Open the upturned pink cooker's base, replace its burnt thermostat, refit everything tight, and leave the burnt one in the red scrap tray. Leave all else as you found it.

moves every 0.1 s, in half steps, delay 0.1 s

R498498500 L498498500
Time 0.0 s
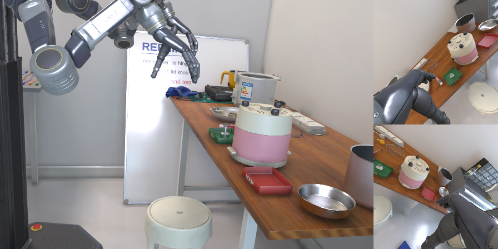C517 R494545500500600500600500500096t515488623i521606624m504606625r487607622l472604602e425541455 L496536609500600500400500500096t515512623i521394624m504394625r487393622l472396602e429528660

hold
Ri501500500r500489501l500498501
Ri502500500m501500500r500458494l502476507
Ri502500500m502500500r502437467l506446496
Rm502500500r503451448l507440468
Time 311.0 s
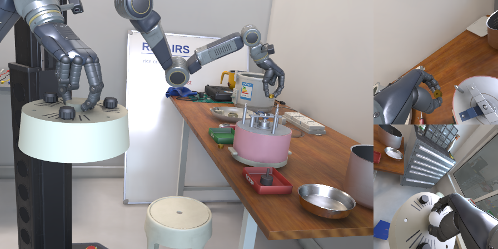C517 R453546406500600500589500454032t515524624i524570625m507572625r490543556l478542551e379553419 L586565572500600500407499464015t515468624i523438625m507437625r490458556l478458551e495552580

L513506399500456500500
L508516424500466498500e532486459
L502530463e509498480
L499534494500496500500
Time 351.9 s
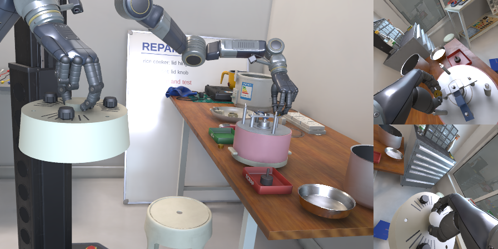C517 R453546406500600500589500455031t515524624i525569625m506571625r490543556l478542551e379553419 L589576554500600500470500595013t516467623i524439625m505438624r490457556l478459551e509532588

Lt500475490
L500500500500498500500t500485495i498507498m500508497
L500500498500494500500t500497500i500501500m500501500
L500498498500486498500t500501500i500499500m500499500
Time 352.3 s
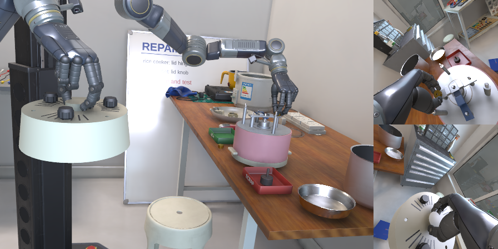C517 R453546406500600500589500454032t515524624i525569625m506571625r490543556l478542551e379553419 L589576554500600500470500595014t516467624i524439625m505438624r490457556l478459551e509532588

L500496500500470498500t500501500i500497500m500497500
L498494500500450500500t500500499i500498500m500498500e465524520
L498490500500426500500m500499500
L496488499500408500500m500502500
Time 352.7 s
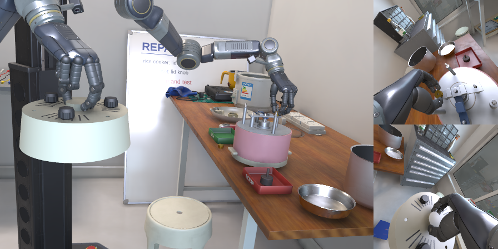C517 R453546406500600500589500454032t515524624i525569625m506571625r490543556l478542551e379553419 L589575554500600501443499582019t516470624i524436625m505435625r490457556l478459551e504536590

L496492499500400500500
L498496498500398500500m500501500
L500498498500398500500t500502500m500499500r500501502l500500503
L500498498500400500500t499502501i500499501m501498501r500502506l500501503e513516468
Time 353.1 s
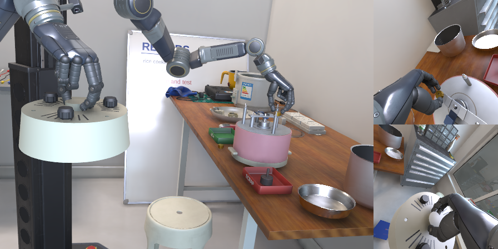C517 R453546406500600500589500454032t515524624i525569625m506571625r490543556l478542551e379553419 L589574553499600500402499522017t516469623i524436625m505437625r490457556l478459551e496545590

L498498500500398500500t499502501r500501504l501502506
L498502500502404500500i500499500
L498508500502422500500r500500502l500500503e536492458
L498510500502446500500l500500502
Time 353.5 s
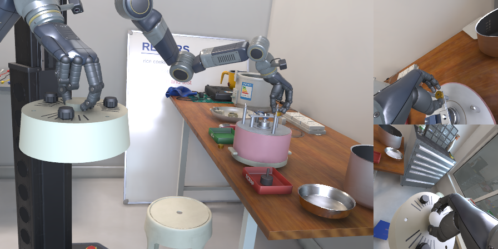C517 R453546406500600500589500454032t515524624i525569625m506571625r490543556l478542551e379553419 L589574553500600499409500459021t515471624i524435626m506435625r490459561l479461557e500547582

L498506502500474500500r500500502l500500502
Lr500500502
L496500503r500500502
Lr500500502
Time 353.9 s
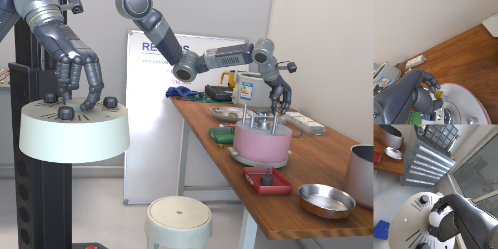C517 R453546406500600500589500455032t515524624i525569625m506571625r490543556l478542551e379553419 L589576553501600500421500438021t515471624i524435625m506435625r490459564l478461559e504546578

hold
Lt500498500i500502500m500503500r500501501
Lt500497499i499501500m500502499
Lt501482495i498508498m500509497r500500499l500500499
L498498500t503468487i497515495m499515493r500500497l501500497
Lt503471488i498514495
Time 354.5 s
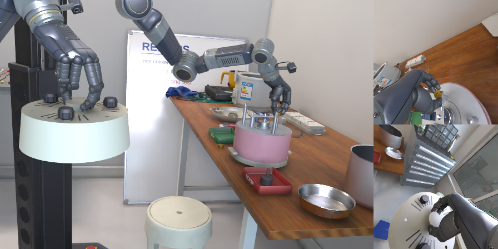C517 R453546406500600500589500454032t515524624i525569625m506571625r490543556l478542551e379553419 L589576553500600500421500438016t515468624i523437625m506437625r490460565l478461559e504546578

L498498500500518500500t504469486i498515494m499515493r500500497l501499497
L498498502500542500500t504472488i498514495r500500497
L498498502500570500500t503473488i498513495m500514493l500500498
L498500502500594500500m501513494r500500497l500500498e463500550
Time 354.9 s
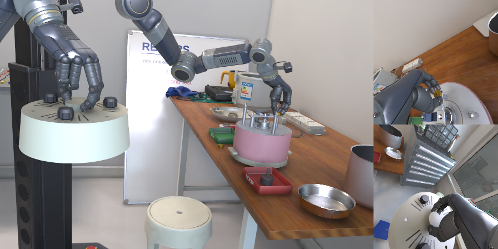C517 R453546406500600500589500454032t515524624i525569625m506571625r490543556l478542551e379553419 L589576553500600500413500451013t516466624i523439625m505439625r490460561l479460555e501547580

L498500502500602500500t501477491i499511496m501511495l500500498
L498500502500602500500t501475489i499512495m500512494r500499497l500499498
L498500500498600500500t501474488i498513495l500499498
L498500500498598500500t501475489i498512496
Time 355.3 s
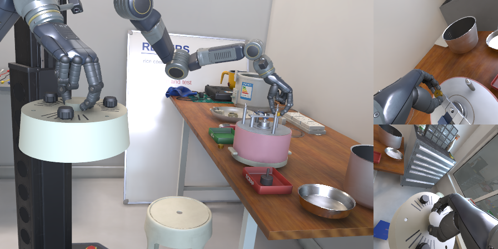C517 R453546406500600500589500454032t515524624i525569625m506571625r490543556l478542551e379553419 L589576553500600501402500521013t517466624i524438625m506438625r490459558l479460553e495546590

L498500500498598500500r499499499l500499499
L498500500500600500500t500474488m500513494l500499499
L500498500500594500500t500473488i497513495r500499499
L498498498498578500500t499477490i497512496m501512495r500499499
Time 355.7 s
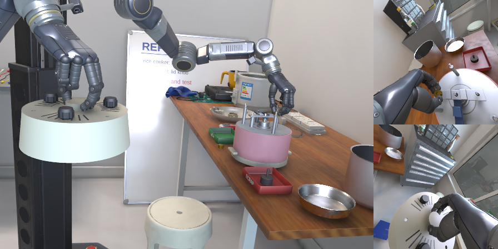C517 R453546406500600500589500454032t515524624i525569625m506571625r490543556l478542551e379553419 L589576554500600500442499581012t517466623i524438625m505439624r490458557l478458551e502537592

L498498498498554498500t499474488i498514495m501513494
L498498498500526498500
Lt497474489
Lt495474489i497513495m500511495
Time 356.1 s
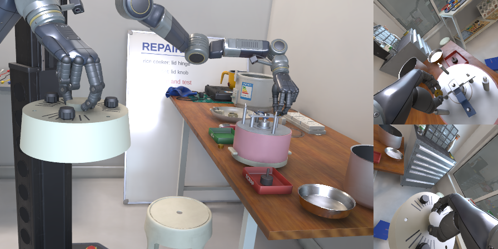C517 R453546406500600500589500455032t515524624i525569625m506571625r490543556l478542551e379553419 L590576554500600499479501598012t519466623i525438625m506439624r490457556l478458551e512530587

Lt495475490
Lt497486495i498507498m500506497
Lt500499500i500501500m500501500
Lt500501500i501499500m500499500
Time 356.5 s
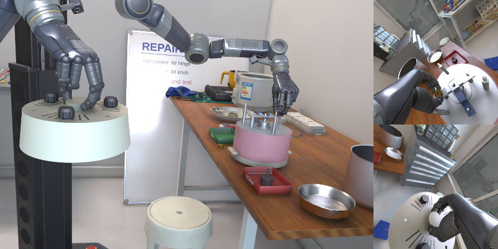C517 R453546406500600500589500454032t515524624i525569625m506571625r490543556l478542551e379553419 L590576554500600499479501598013t519466624i524438625m506439625r490457556l478458551e512530587

L496498499t500502500i501497500m500497500
Lt500502499i500496500m500496500
Lt499504500i500496500m500495500r500501502l500501501
Lt497505500i499497500r500501504l500502503
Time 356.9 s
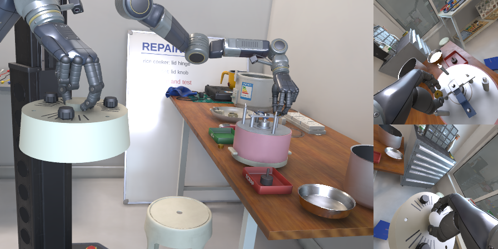C517 R453546406500600500589500454032t515524624i525569625m506571625r490543556l478542551e379553419 L589576553500600500479500598019t519470624i525435625m506436625r490457556l478458551e512530587

Ll501502506
L496496501r500501506l500501504
L496488501t498500500m500499500l500500502e503490506
L498476502r500501505l500500502
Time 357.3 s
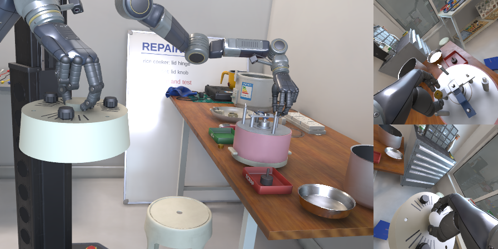C517 R453546406500600500589500454032t515524624i525569625m506571625r490543556l478542551e379553419 L589576553500600500479500598027t516475624i524432625m506433625r490459561l478460556e511530587

L498460500r500500502
L486456504500490500500r500500502
L466464513500466500500l501500501
L449476522500448500500
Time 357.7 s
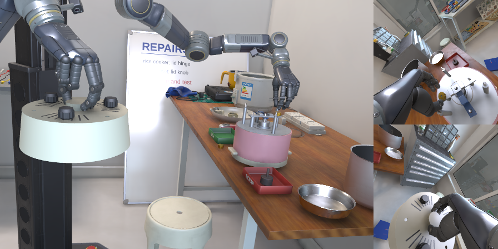C517 R453546406500600500589500454032t515524624i525569625m506571625r490543556l478542551e378553419 L588569554500600500477500597027t515474624i524432625m506432625r490460565l478460558e511528590

L436486528500434500500
L426494530500424500500l500501501e396562536
L417496529500416500500
L414496530498410500500e397574488
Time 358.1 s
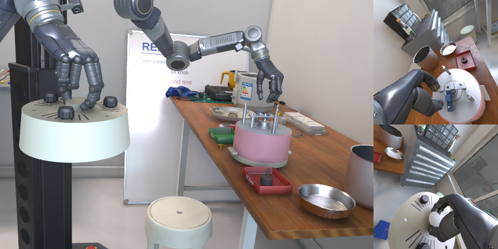C517 R453546406500600500589500455032t515524624i525569625m506571625r490543556l478542551e379553419 L575566560500600501434500575027t515474624i524432625m506432625r490460566l479460559e490541599

L412496532498408500500e410594431
Ri497487497 L410496534500406500500e429600382
L414512534500408502500e439588356
L420538533500416502500e434566350
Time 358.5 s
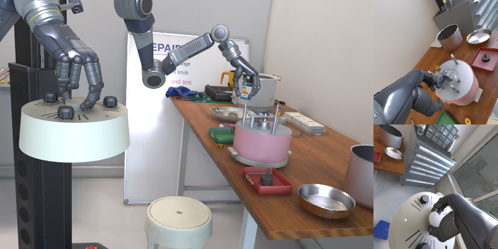C517 R453546406500600500589500454032t515524624i524569625m506571625r490543556l478542551e379553419 L557565567501600500401501516027t515474624i524432625m506432625r490460566l478461559e470560586

L439566526501438504500e430542363
L466590513501468504500
L486604504
L496606503502500502500
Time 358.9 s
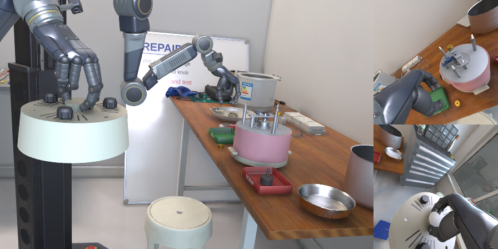C517 R453546406500600500589500454032t515524624i524569625m506571625r490543556l478542551e379553419 L544578572501600499405501470027t515474624i524432625m506432625r490460566l478461559e455570557

L498606500
L498604500
L498588500
L498564500
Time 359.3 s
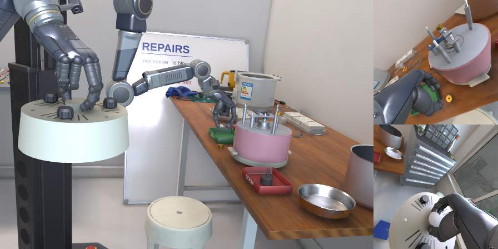C517 R453546406500600500589500454032t515524624i524569625m506571625r490543556l478542551e379553419 L544601572500600500405500470027t515474624i524432625m506432625r490460566l478461559e447570544

L498542500
L500524502
Rt502526492 L500512502
hold
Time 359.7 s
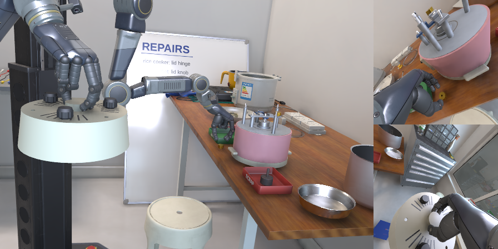C517 R453546406500600500589500454032t515524624i524569625m506571625r490543556l478542551e379553419 L544611572500600500405500470027t515474624i524432625m506432625r490460566l478461559e445570542

hold
L498500500
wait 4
L500500502
L501500504
hold
